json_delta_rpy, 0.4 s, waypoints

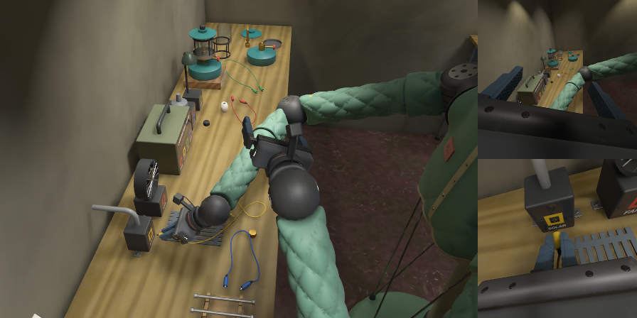R 926 63 55, 78 -1 -63, 0 -100 1, 12. L 615 130 532, 23 -97 -7, -91 -19 -36, 110. Base. Camera 603 817 1037, 9 -75 -65, -99 -12 0

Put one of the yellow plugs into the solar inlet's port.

{"right": {"position": {"x": 3.4, "y": 0.3, "z": -0.2}, "rotation": {"roll": 0.0, "pitch": 0.1, "yaw": 0.1}, "grip": 0.00}, "left": {"position": {"x": -0.2, "y": -0.2, "z": 0.1}, "rotation": {"roll": 0.1, "pitch": -0.1, "yaw": 0.0}}, "base": {"forward": -0.2, "left": 0.8, "turn_left": 0.0}}
